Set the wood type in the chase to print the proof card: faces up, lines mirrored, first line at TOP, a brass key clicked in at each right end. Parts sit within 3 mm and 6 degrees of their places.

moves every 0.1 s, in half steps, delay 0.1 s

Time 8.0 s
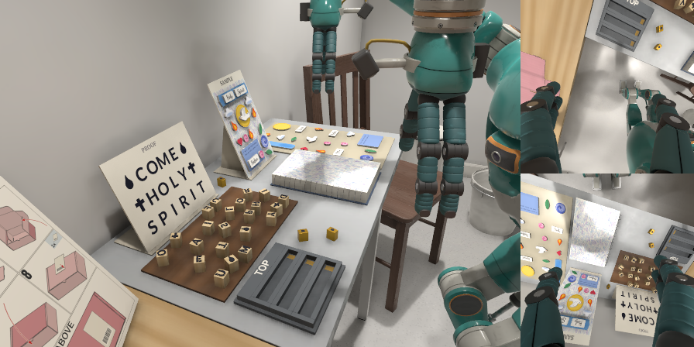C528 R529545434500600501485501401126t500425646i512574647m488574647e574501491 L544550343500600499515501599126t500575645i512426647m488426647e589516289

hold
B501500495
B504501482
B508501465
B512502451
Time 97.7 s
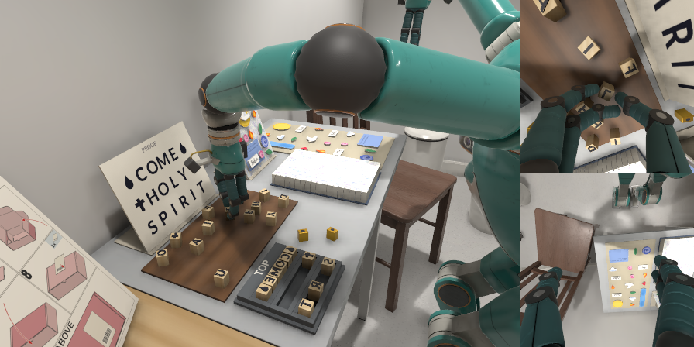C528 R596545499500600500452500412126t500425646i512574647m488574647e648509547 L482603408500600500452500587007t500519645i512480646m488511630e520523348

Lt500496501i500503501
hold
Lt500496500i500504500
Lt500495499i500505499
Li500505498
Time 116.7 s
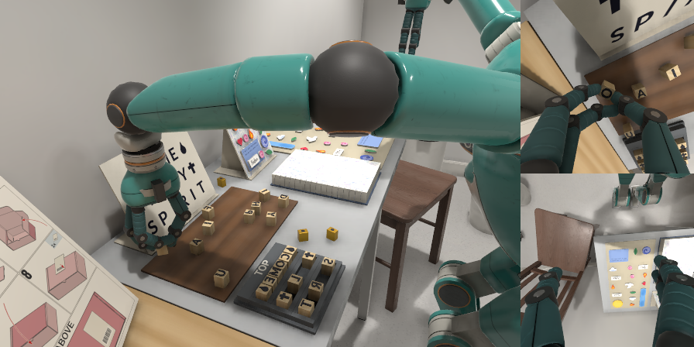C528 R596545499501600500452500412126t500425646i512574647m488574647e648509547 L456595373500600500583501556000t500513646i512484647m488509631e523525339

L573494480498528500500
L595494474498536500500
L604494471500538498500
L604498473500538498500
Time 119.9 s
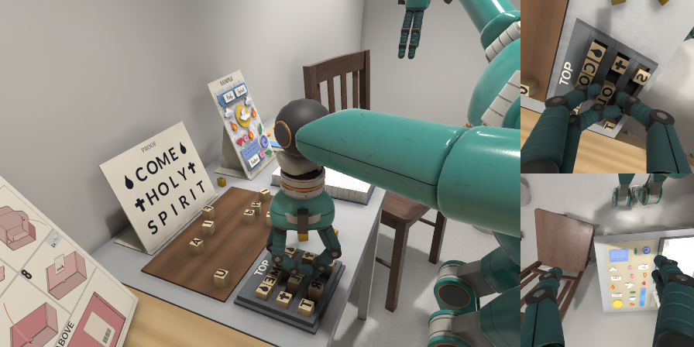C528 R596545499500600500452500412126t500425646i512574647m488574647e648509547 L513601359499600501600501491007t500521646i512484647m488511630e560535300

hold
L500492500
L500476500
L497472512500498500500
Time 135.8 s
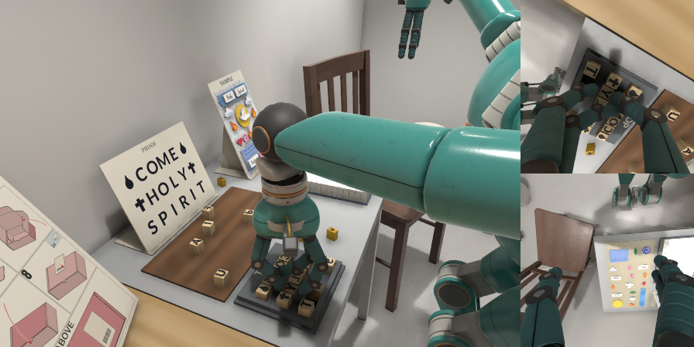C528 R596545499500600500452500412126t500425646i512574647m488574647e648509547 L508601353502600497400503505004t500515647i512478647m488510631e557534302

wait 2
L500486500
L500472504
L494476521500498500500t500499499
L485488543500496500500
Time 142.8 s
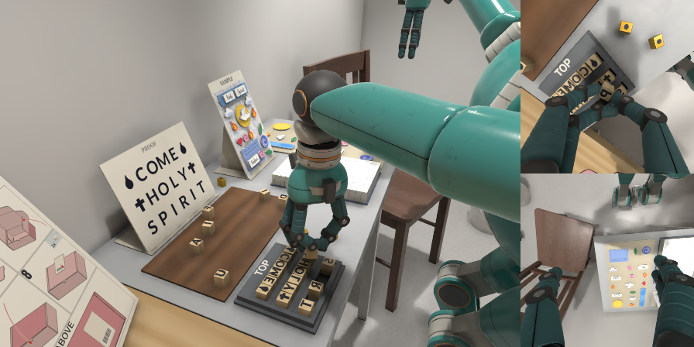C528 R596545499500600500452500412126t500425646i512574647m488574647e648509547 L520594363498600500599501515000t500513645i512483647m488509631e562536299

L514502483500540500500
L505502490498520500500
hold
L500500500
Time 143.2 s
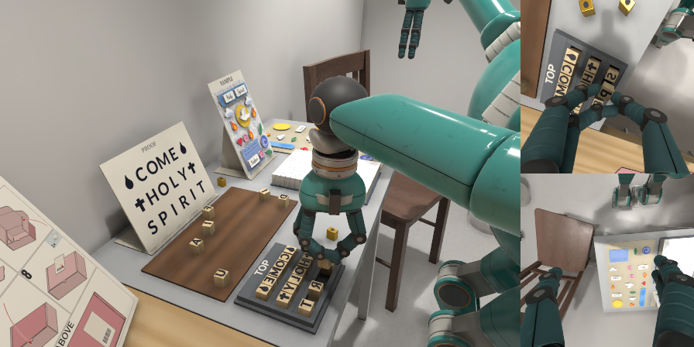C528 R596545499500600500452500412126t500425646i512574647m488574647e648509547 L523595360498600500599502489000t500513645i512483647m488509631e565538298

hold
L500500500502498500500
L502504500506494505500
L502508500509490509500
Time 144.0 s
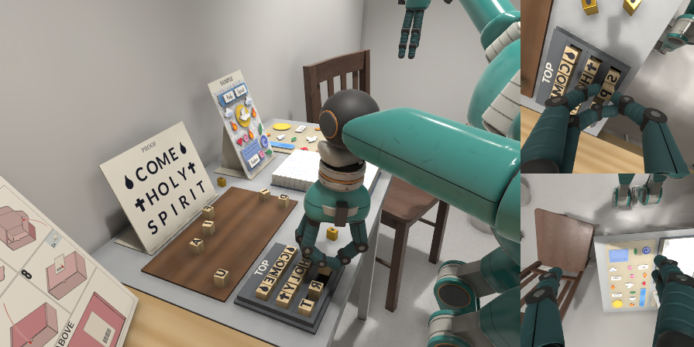C528 R596545499500600500452500412126t500425646i512574647m488574647e648509547 L523599360494600505600506494000t500513645i512483647m488509631e569540296

L500512500
hold
hold
hold
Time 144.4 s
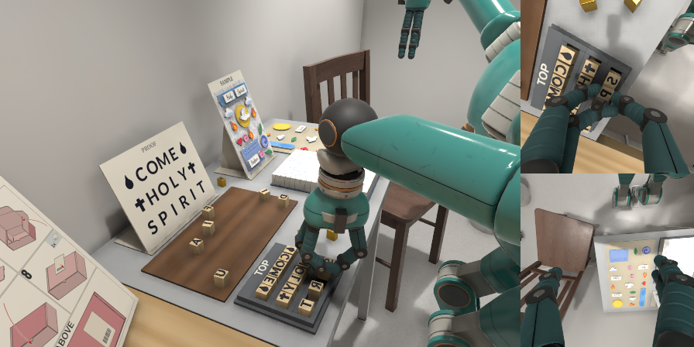C528 R596545499500600500452500412126t500425646i512574647m488574647e648509547 L523600360494600505600507494000t500513645i512483647m488509631e569540296

Lt500503499i500501500
Li500501500
Lt500503499i500501500
Lt500505500i500500499
Li500499500
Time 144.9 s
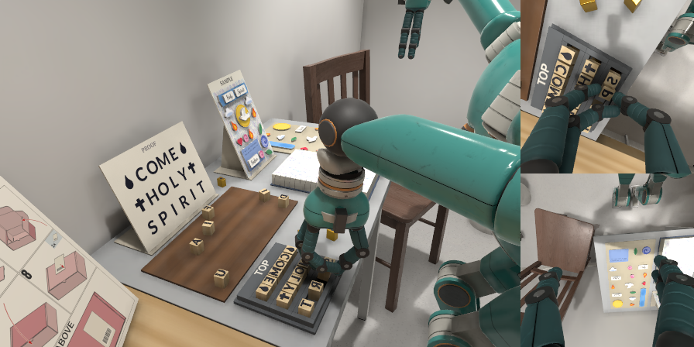C528 R596545499500600500452500412126t500425646i512574647m488574647e648509547 L523600360494600505600507494002t500517645i512484647m488511630e569540296

Li500499500
hold
hold
hold
L500484500
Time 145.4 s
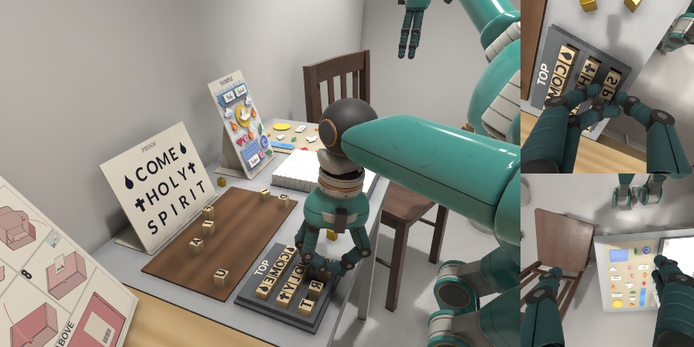C528 R596545499500600500452500412126t500425646i512574647m488574647e648509547 L523600360494600505600507494006t500520645i512483647m488511630e569540296

L500470504500498500500
L492476521500488500500e473492511
L483490544498476498500e443480522
L474496570498464498500
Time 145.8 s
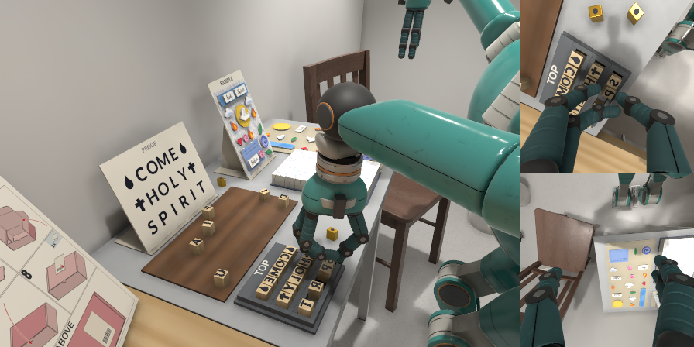C528 R596545499500600500452500412126t500425646i512574647m488574647e648509547 L521596365494600504600506503006t500520645i512483647m488511630e563538298

L468496591498454498500
L465498599500450498500
L465498599500450498500
L467500597500450498500
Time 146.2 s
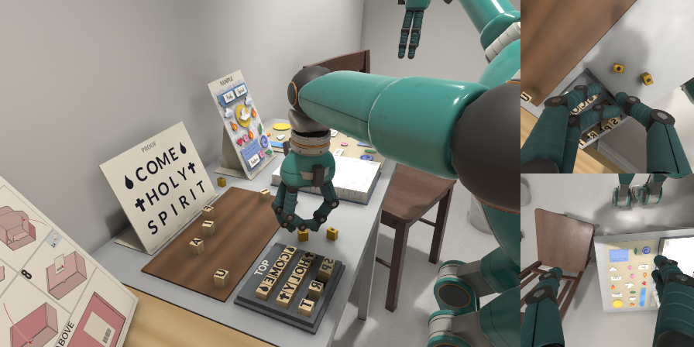C528 R596545499501600500452500412126t500425646i512574647m488574647e648509547 L514595385495600501592504538006t500520645i512483647m488511630e541525315

L467500599502450498500e431454597
L465502599502448496500e441460598
L465502597502448496500
L468506595502450498500
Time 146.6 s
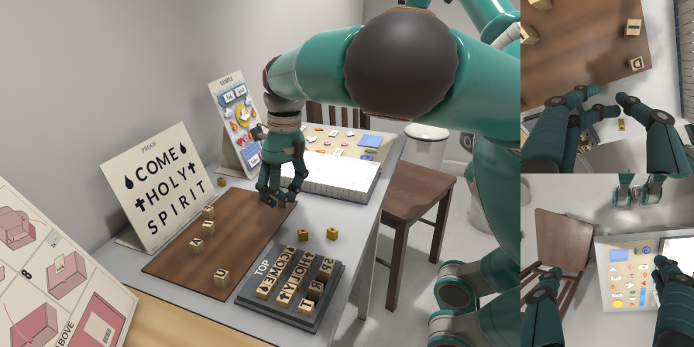C528 R596545499501600500452500412126t500425646i512574647m488574647e648509547 L506596406498600499570502571006t500520645i512483647m488511630e527517338

L468506593502452498500
L476506574502462498500
L485504547502476498500
L492502521502488500500
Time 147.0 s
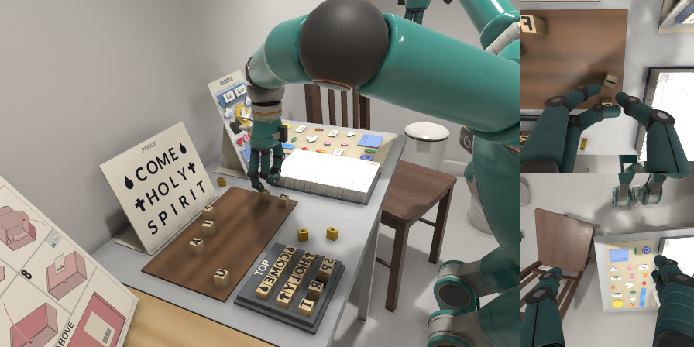C528 R596545499501600500452500412126t500425646i512574647m488574647e648509547 L501597422500600500547500588006t500520645i512483647m488511630e521516354

hold
hold
hold
L498512498
L496524496498500500500
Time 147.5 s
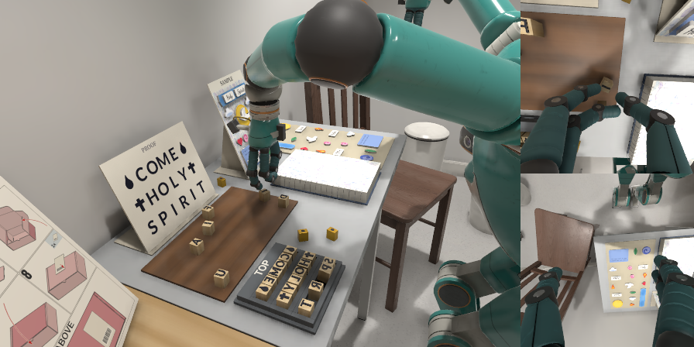C528 R596545499500600500452500412126t500425646i512574647m488574647e648509547 L500597423499600500546500589006t500520645i512483647m488511630e521517355

L496526498
L498522500
L500512500
hold
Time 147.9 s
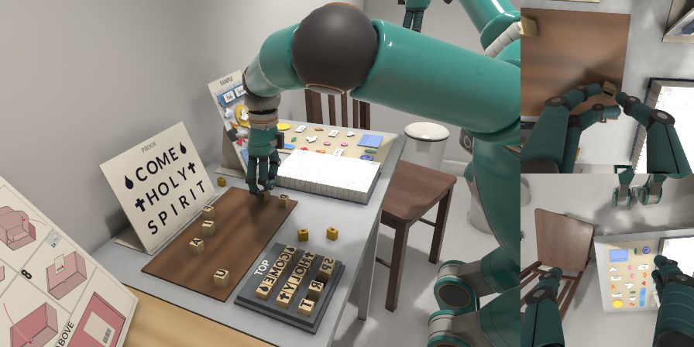C528 R596545499500600500452500412126t500425646i512574647m488574647e648509547 L500602422500600499546501589006t500520645i512483647m488511630e520519356

hold
Lt500497501i500503501
Li500505499
Lt500496501i500506499
Lt500495500i500507498
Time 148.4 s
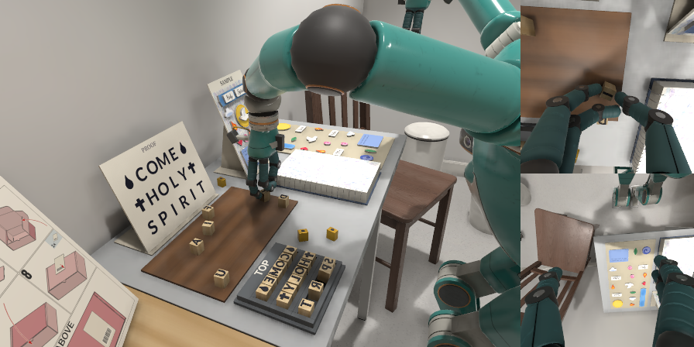C528 R596545499500600500452500412126t500425646i512574647m488574647e648509547 L500602422499600499546501589003t500518646i512486647m488511630e520519356

Lt500494500i500506498
Lt500493499i500506498
Lt500492497
Lt500490496
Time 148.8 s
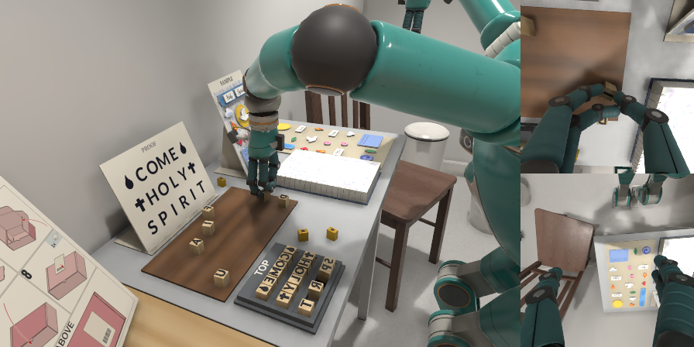C528 R596545499500600500452500412126t500425646i512574647m488574647e648509547 L500602422499600499546501589000t500516647i512487647m488510630e520519356

hold
Lt500490496i500507497
hold
hold
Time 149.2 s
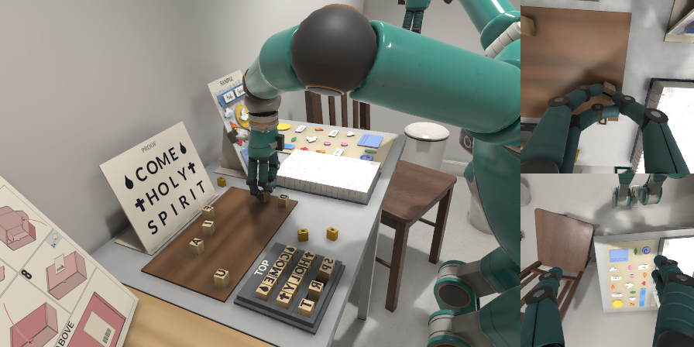C528 R596545499500600500452500412126t500425646i512574647m488574647e648509547 L500602422499600499546501589000t500515646i512486647m488510630e520519356

L500490500e504490498
L500476500e506486497
L500464500e507486495
L502458496500502500500e509484489
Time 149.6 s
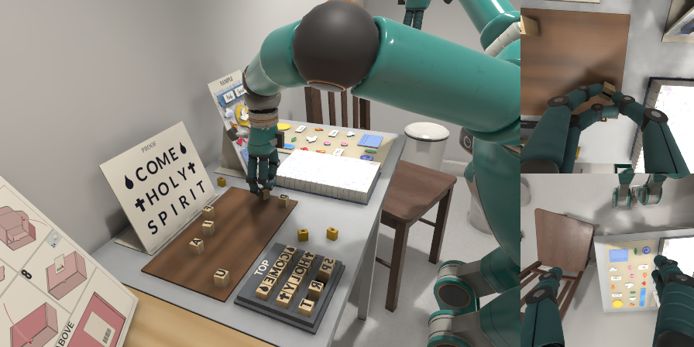C528 R596545499501600500452500412126t500425646i512574647m488574647e648509547 L500600422499600499546501589000t500514646i512486647m488510631e520517355

L506470479500510500500
L513488455500522500500
L522494428500538500500
L528494405500548500500
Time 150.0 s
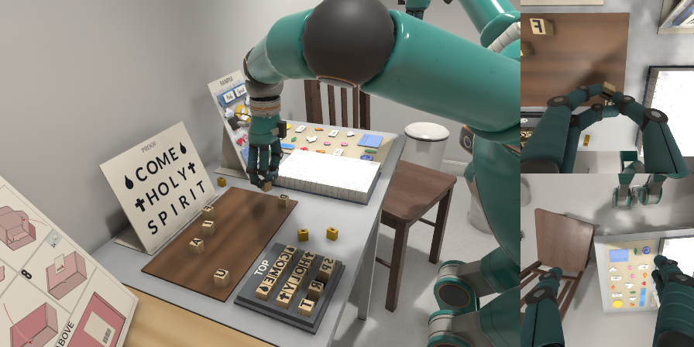C528 R596545499501600500452500412126t500425646i512574647m488574647e648509547 L502594415499600500557501582000t500514646i512486647m488510631e524516344

L529496397498552502500
L529498397498552502500
L531500399498552500500
L532500395498554500500
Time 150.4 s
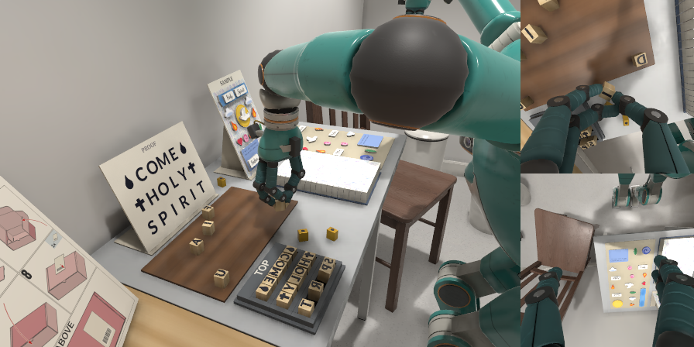C528 R596545499500600500452500412126t500425646i512574647m488574647e648509547 L509593393498600500584502554000t500514646i512486647m488510631e536522321

L532502395498552500500
L531504397498552500500
L531504397500554500500e595556426
L531504401500550500500e595562438
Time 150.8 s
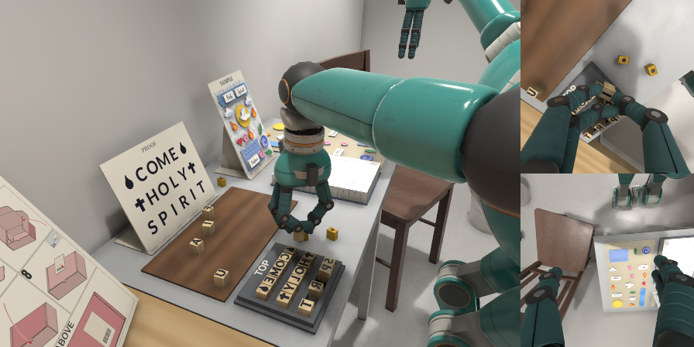C528 R596545499500600500452500412126t500425646i512574647m488574647e648509547 L516593370497600501599503517000t500514646i512486647m488510631e556533303

L524506424498540500500
L515506451498526500500
L507504477498514500500
L501500492
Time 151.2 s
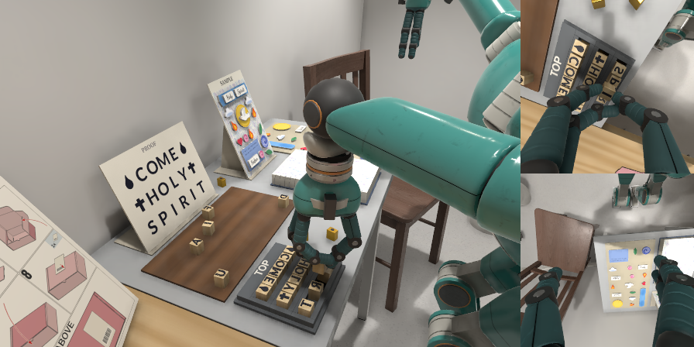C528 R596545499500600500452500412126t500425646i512574647m488574647e648509547 L520595356497600502600503491000t500514646i512486647m488510631e568540296

hold
hold
L500500502500492498500
L498500502502486496500
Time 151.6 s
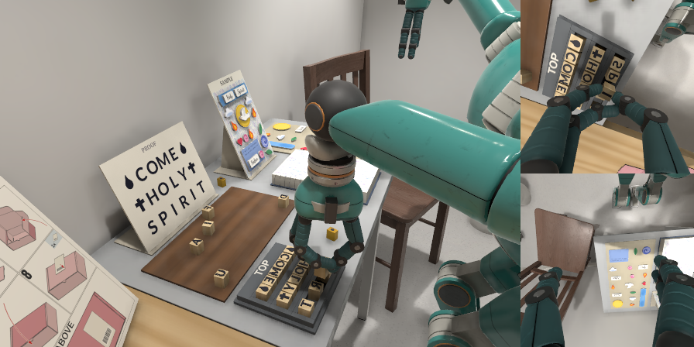C528 R596545499501600500452500412126t500425646i512574647m488574647e648509547 L520595355497600501599503489000t500514646i512486647m488510631e568540296

L498500502
hold
hold
L500512500
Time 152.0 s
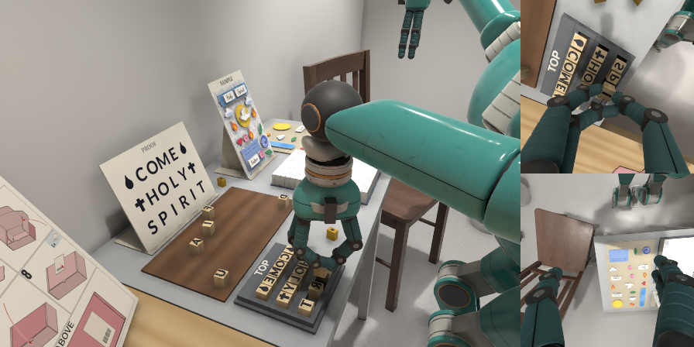C528 R596545499500600500452500412126t500425646i512574647m488574647e648509547 L520595356499600502600501496000t500514646i512486647m488510631e567540297

L498524500502500498500
L498528498
L498524498
L500514500
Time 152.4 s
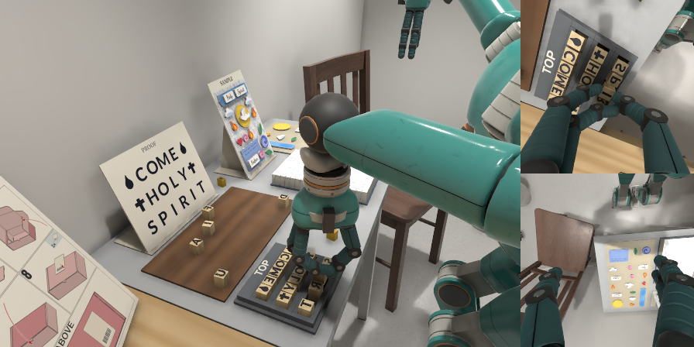C528 R596545499500600500452500412126t500425646i512574647m488574647e648509547 L520599356500600503600500496000t500514646i512486647m488510631e567539296

hold
hold
hold
Lt500503499i500501500
Li500501500
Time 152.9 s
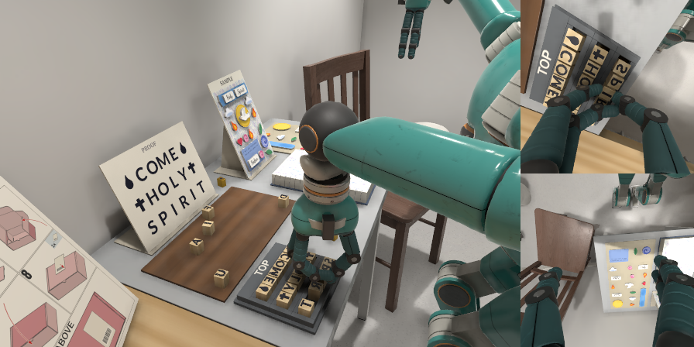C528 R596545499500600500452500412126t500425646i512574647m488574647e648509547 L520600356500600503600501496000t500514646i512486647m488510631e567539296

Lt500503499i500501500
Lt500503499
Lt500504499
Lt500504499
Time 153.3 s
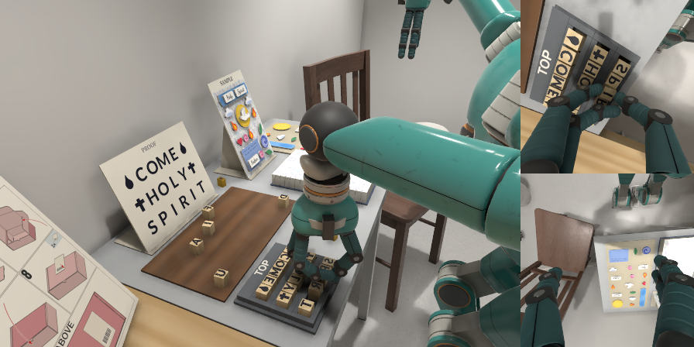C528 R596545499500600500452500412126t500425646i512574647m488574647e648509547 L520600356500600503600501496003t500518645i512486647m488511630e567539296

Lt500504501i500499500
Lt500502501
hold
Lt500499501
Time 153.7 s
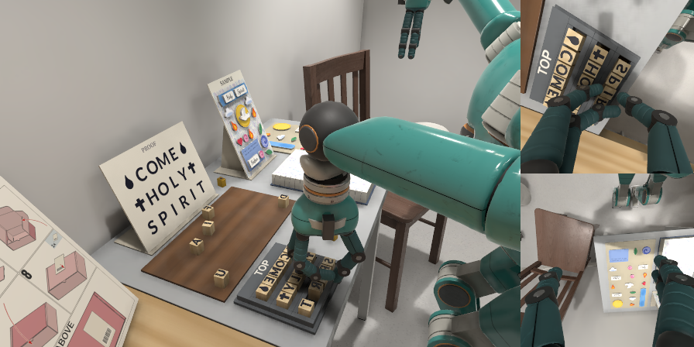C528 R596545499500600500452500412126t500425646i512574647m488574647e648509547 L520600356500600503600501496008t500523645i512485647m488511630e568539296

Lt500498500
Li500501500
L500498500
L500484500t500499500e500506500
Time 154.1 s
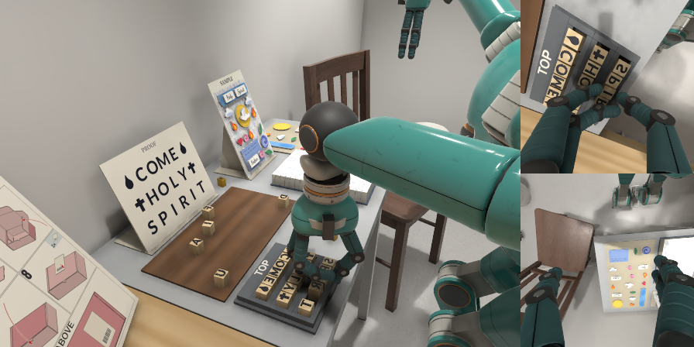C528 R596545499500600500452500412126t500425646i512574647m488574647e648509547 L520600356500600503600501496006t500522646i512486647m488511630e568539296

L498472502e496506502
L484478514500498500500
L467490527498496500500
L447496543498496500500
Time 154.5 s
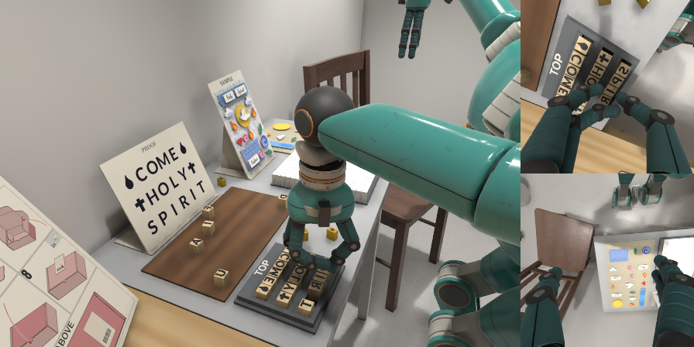C528 R596545499500600500452500412126t500425646i512574647m488574647e648509547 L516596358499600502600501497005t500521646i512486647m488511630e562537299

L432496555500494500500
L427496558500494500500
L427498560500494502500
L427500560500492502500
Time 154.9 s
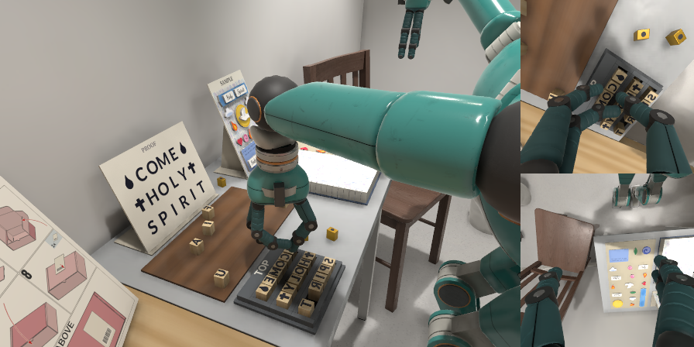C528 R596545499501600500452500412126t500425646i512574647m488574647e648509547 L501595371500600501600500502005t500521646i512486647m488511630e545528311

L427500560500494500500
L427502558500494500500e439468578
L427504558500494502500
L427502558500494502500
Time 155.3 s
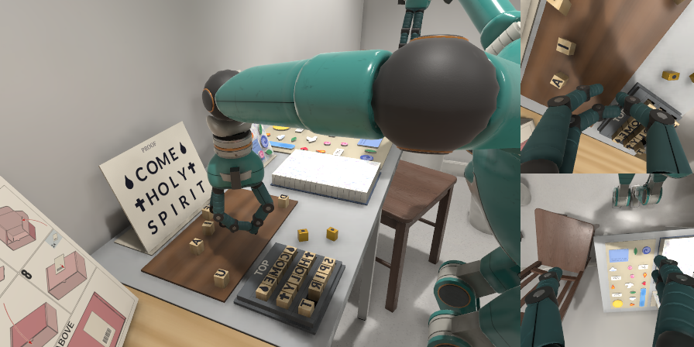C528 R596545499500600500452500412126t500425646i512574647m488574647e648509547 L484596383500600501600500507005t500521646i512486647m488511630e531521328

L431508557500494502500
L445508544500494502500
L465504528
L483502512
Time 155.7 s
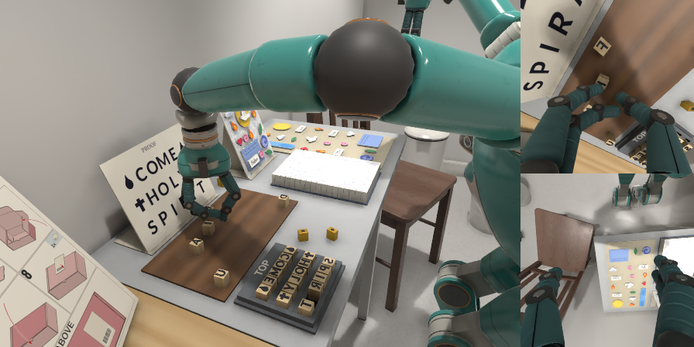C528 R596545499501600500452500412126t500425646i512574647m488574647e648509547 L472597393500600500599500511005t500521646i512486647m488511630e523521342

L496500504
hold
hold
Lt500498500i500497500
hold
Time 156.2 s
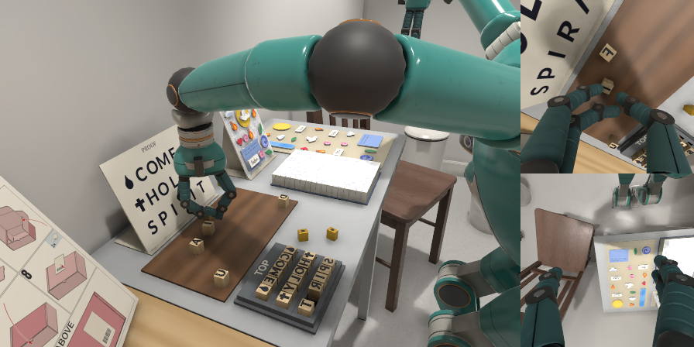C528 R596545499500600500452500412126t500425646i512574647m488574647e648509547 L472597393499600500599501511005t500520646i512486647m488511630e523521343

hold
Li500497499
Li500497499
hold
Li500498500
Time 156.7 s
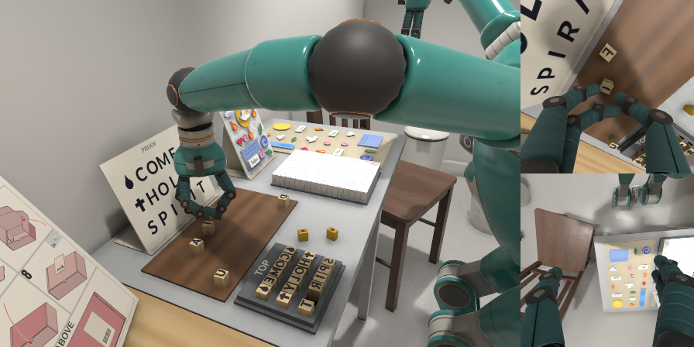C528 R596545499500600500452500412126t500425646i512574647m488574647e648509547 L472597393499600500599501511006t500519646i512481646m488511630e523521342

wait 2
L500512498
L500524498498498498500
L500528498e495504510
L500522500500500500500e497498508
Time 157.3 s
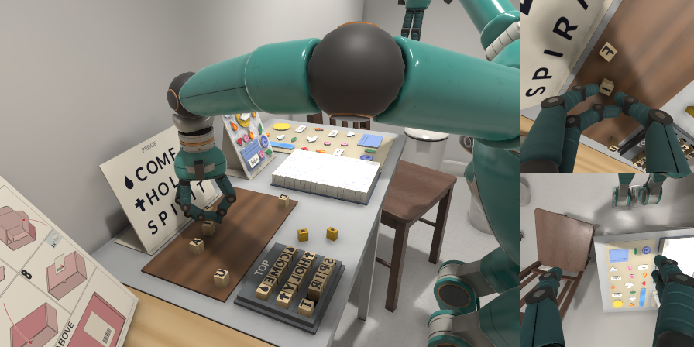C528 R596545499500600500452500412126t500425646i512574647m488574647e648509547 L472600393500600499599500512006t500519646i512481646m488511630e522522344

L500512500e500498502
L500504500e500500500
Le500502500
hold
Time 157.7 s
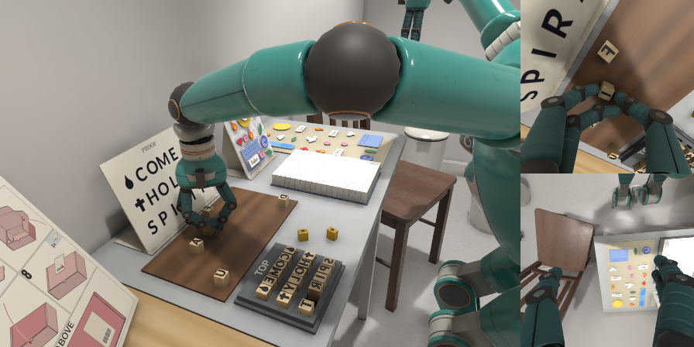C528 R596545499500600500452500412126t500425646i512574647m488574647e648509547 L472603393500600500599500511006t500519646i512481646m488511630e522522344

hold
Lt500496500i500503501
Li500503500
Lt500495500i500504500
Lt500496499i500505499
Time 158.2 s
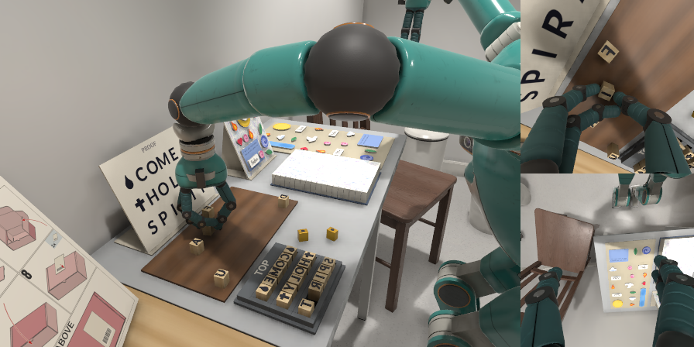C528 R596545499500600500452500412126t500425646i512574647m488574647e648509547 L472603393500600500599500511003t500517646i512483647m488510630e522522344

Li500505499
Lt500497499i500505499
Lt500494499
Li500504499
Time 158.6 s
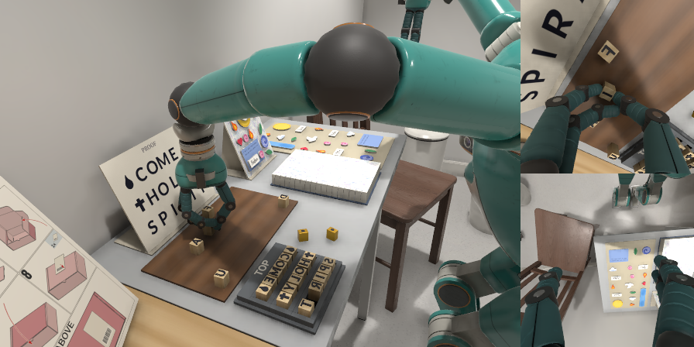C528 R596545499500600500452500412126t500425646i512574647m488574647e648509547 L472603393500600500599500511001t500516646i512485647m488510630e522522344

hold
Lt500493498
Lt500492497
Lt500491497
L500498500
L500488500
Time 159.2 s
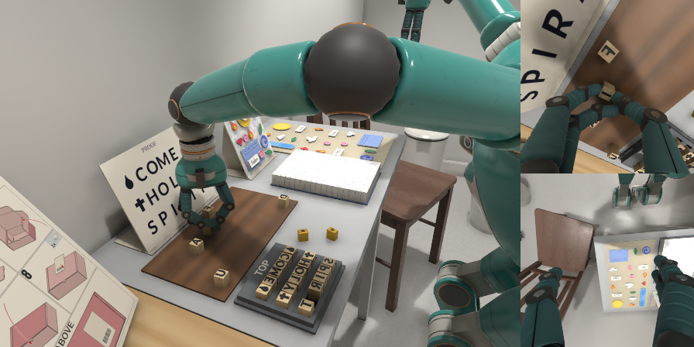C528 R596545499500600500452500412126t500425646i512574647m488574647e648509547 L472603393500600499599500511000t500513646i512484647m488509631e522522344

L500476500
L500466500
L502460498
L514470485500502500500
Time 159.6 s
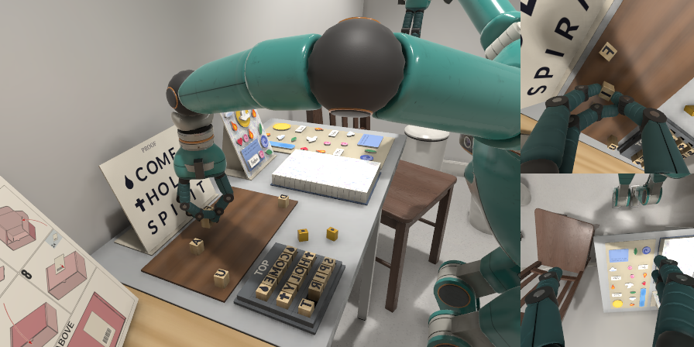C528 R596545499500600500452500412126t500425646i512574647m488574647e648509547 L472596393500600500599500512000t500513646i512484647m488509631e523520343

L530486469500504500500
L546494449500508500500
L559494434500510500500
L566496427500510500500
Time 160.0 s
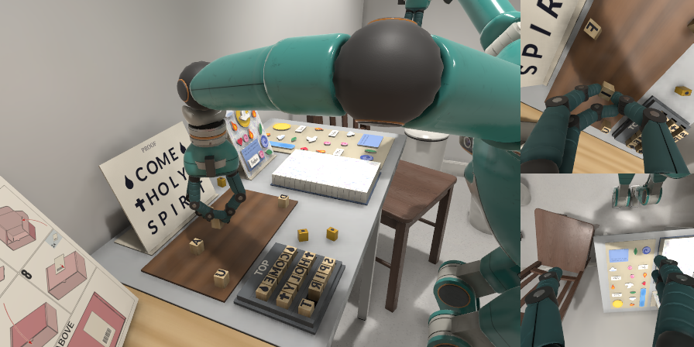C528 R596545499501600500452500412126t500425646i512574647m488574647e648509547 L481593383499600500600501506000t500513646i512484647m488509631e531521329

L568498427500508500500
L566498427500510500500
L566500429498510498500
L568502429498510498500
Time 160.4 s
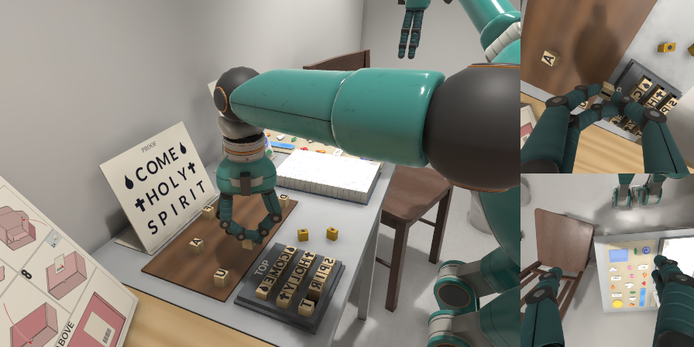C528 R596545499500600500452500412126t500425646i512574647m488574647e648509547 L497593367499600500600501499000t500513646i512484647m488509631e545528311

L566504429500510498500
L566504427500510498500
L564506430500510500500
L550506447500506500500e568538467
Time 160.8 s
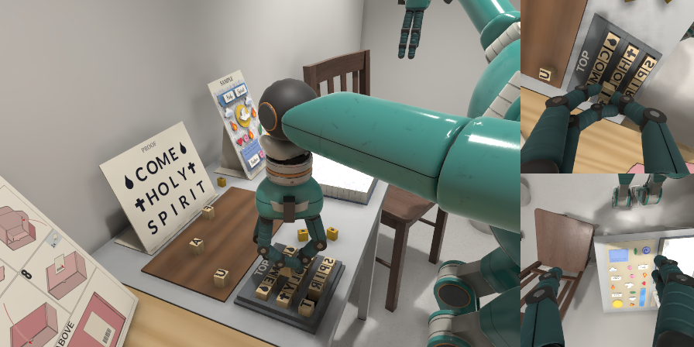C528 R596545499500600500452500412126t500425646i512574647m488574647e648509547 L511594351498600501600502491000t500513646i512484647m488509631e564537298

L534504465498504498500
L516504484
hold
hold
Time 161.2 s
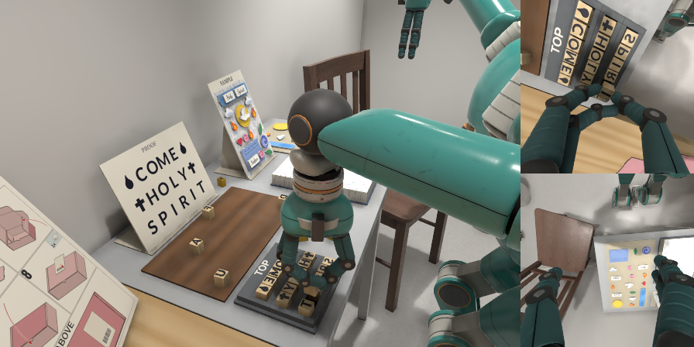C528 R596545499501600500452500412126t500425646i512574647m488574647e648509547 L516595347499600500599501489000t500513646i512484647m488509631e570540296

hold
L500512498504494500500
L498522498506488503500
L498526498504490502500
